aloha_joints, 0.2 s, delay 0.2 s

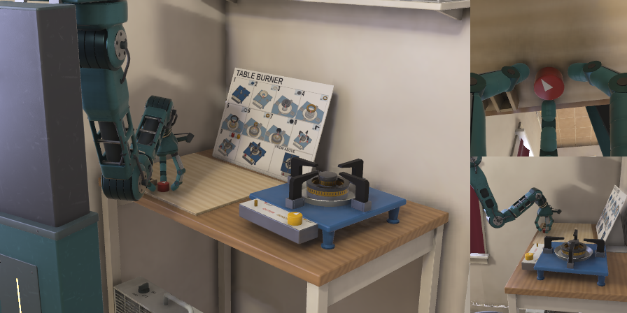R joints -17 11 113 12 -85 164, 461 141 27, 1 0 -100, -80 -60 0, 49, tips 0 -33 152, 28 16 152, -28 16 152. Torso joints 715. Base. Camera -923 -949 646, 81 50 -29, 52 -85 0
[-0.299, 0.194, 1.967, 0.212, -1.488, 2.856, 0.33, 0.000, -0.033, 0.152, 0.028, 0.016, 0.152, -0.028, 0.016, 0.152, 0.715, 0.000, 0.000, 0.000]

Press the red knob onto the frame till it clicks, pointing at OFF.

[-0.299, 0.194, 1.967, 0.212, -1.488, 2.856, 0.16, 0.000, -0.018, 0.152, 0.017, 0.009, 0.152, -0.017, 0.009, 0.152, 0.715, 0.000, 0.000, 0.000]
